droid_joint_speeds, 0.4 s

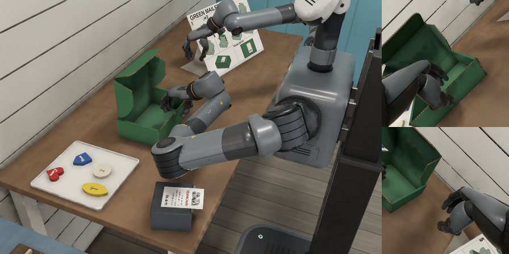R joints 19 98 -15 129 73 -54 41, 542 -301 956, 6 2 -100, 98 18 6, 31, tips 17 23 123, 26 70 124, 6 71 125, -15 71 121. L joints 63 39 -77 123 17 -86 86, 510 -54 861, 23 -1 -97, -95 20 -23, 39, tips 17 -19 123, 26 -77 124, 6 -72 124, -15 -73 121. Torso joints 544. Base. Camera -11 1026 1682, 32 -74 -60, -92 -40 1

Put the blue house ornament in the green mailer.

[0.01, -0.01, 0.00, 0.00, 0.00, -0.01, 0.01, 0.67, 0.000, 0.000, 0.000, 0.000, 0.000, 0.000, 0.000, 0.000, 0.000, 0.000, 0.000, 0.000, -0.01, 0.33, 0.57, 0.18, 0.91, -0.17, -0.29, 0.43, 0.000, 0.002, -0.001, -0.002, 0.005, 0.000, 0.000, -0.006, 0.000, 0.000, -0.007, 0.001, -0.001, 0.000, 0.000, 0.000]
